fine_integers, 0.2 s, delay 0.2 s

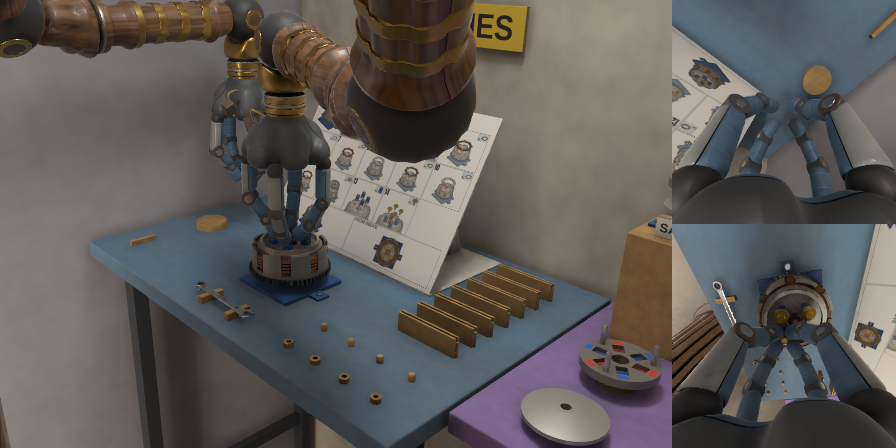R 501 367 925, 0 -1 -100, 61 -79 0, 14, tips 0 -16 179, 17 -1 179, 2 17 179, -17 1 179. L 614 643 934, 0 0 -100, -100 6 0, 26, tips 0 23 179, 23 0 179, 0 -23 179, -23 0 179. Base. Camera -71 -396 1307, 62 70 -36, 75 -66 1
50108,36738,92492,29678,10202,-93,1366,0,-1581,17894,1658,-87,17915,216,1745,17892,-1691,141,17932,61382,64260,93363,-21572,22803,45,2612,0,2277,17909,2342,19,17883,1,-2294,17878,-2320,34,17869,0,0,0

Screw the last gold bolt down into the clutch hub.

49941,36604,92487,31352,106,-138,0,0,-1434,17794,1409,54,17794,-79,1234,17691,-1211,-87,17636,61398,64264,93331,-21576,22806,43,2657,0,2245,17868,2346,16,17864,1,-2327,17891,-2285,34,17875,1,-1,-5
